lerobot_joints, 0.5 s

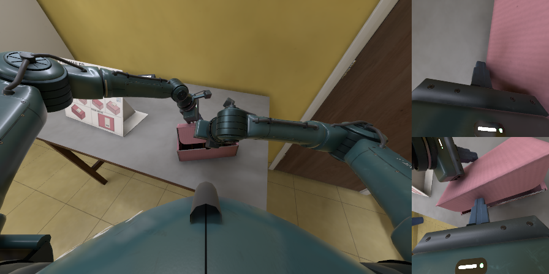R joints 68 26 -79 123 39 -86 95, 438 1 981, 57 26 -78, 2 -95 -30, 0. L joints 98 18 -119 76 100 -39 -36, 594 25 923, 31 -34 -89, -95 -2 -32, 0. Torso joints 416. Base. Head 0 48. Camera 108 0 1343, 67 0 -74, 0 -100 0
{"right_j1.pos": 68.4, "right_j2.pos": 26.4, "right_j3.pos": -78.7, "right_j4.pos": 123.0, "right_j5.pos": 38.8, "right_j6.pos": -85.9, "right_j7.pos": 94.8, "right_grip.pos": 0, "left_j1.pos": 97.6, "left_j2.pos": 17.9, "left_j3.pos": -118.7, "left_j4.pos": 76.1, "left_j5.pos": 100.4, "left_j6.pos": -39.5, "left_j7.pos": -36.2, "left_grip.pos": 0, "t1.pos": 416.2, "forward.pos": 0.0, "left.pos": 0.0, "turn_left.pos": 0.0, "pan.pos": 0.0, "tilt.pos": 47.9}

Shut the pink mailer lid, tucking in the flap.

{"right_j1.pos": 67.7, "right_j2.pos": 28.7, "right_j3.pos": -78.9, "right_j4.pos": 122.9, "right_j5.pos": 40.0, "right_j6.pos": -81.2, "right_j7.pos": 89.7, "right_grip.pos": 0, "left_j1.pos": 100.2, "left_j2.pos": 16.7, "left_j3.pos": -122.6, "left_j4.pos": 79.3, "left_j5.pos": 93.2, "left_j6.pos": -36.0, "left_j7.pos": -23.3, "left_grip.pos": 0, "t1.pos": 416.0, "forward.pos": 0.0, "left.pos": -0.1, "turn_left.pos": 0.0, "pan.pos": 0.0, "tilt.pos": 47.9}
